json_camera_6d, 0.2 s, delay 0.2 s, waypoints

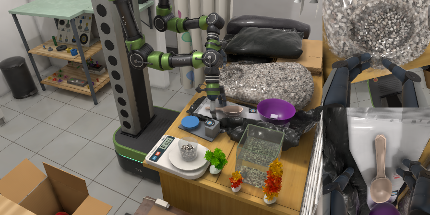R 258 15 1289, 31 78 55, 40 -63 66, 104, tips 0 -62 146, 12 65 145, -12 53 147. L 310 -215 1527, 35 88 31, -72 47 -51, 26, tips 0 22 144, 12 -21 145, -12 -20 145. Base. Camera 1504, -10 -81 -58
{"right": {"position": [0.258, 0.015, 1.289], "rotation": [-0.861, -0.014, 0.509, 0.403, -0.629, 0.665], "gripper": 0.104, "thumb": [0.000, -0.062, 0.146], "index": [0.012, 0.065, 0.145], "middle": [-0.012, 0.053, 0.147]}, "left": {"position": [0.310, -0.215, 1.527], "rotation": [0.597, 0.038, -0.802, -0.720, 0.467, -0.514], "gripper": 0.026, "thumb": [0.000, 0.022, 0.144], "index": [0.012, -0.021, 0.145], "middle": [-0.012, -0.020, 0.145]}, "base": [0.000, 0.000, 0.000]}

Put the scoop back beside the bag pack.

{"right": {"position": [0.257, -0.022, 1.258], "rotation": [-0.858, -0.010, 0.513, 0.411, -0.612, 0.675], "gripper": 0.082, "thumb": [0.000, -0.056, 0.146], "index": [0.012, 0.055, 0.147], "middle": [-0.012, 0.055, 0.147]}, "left": {"position": [0.311, -0.214, 1.526], "rotation": [0.597, 0.040, -0.801, -0.720, 0.467, -0.513], "gripper": 0.031, "thumb": [0.000, 0.025, 0.145], "index": [0.012, -0.022, 0.147], "middle": [-0.012, -0.023, 0.147]}, "base": [0.000, 0.000, -0.001]}
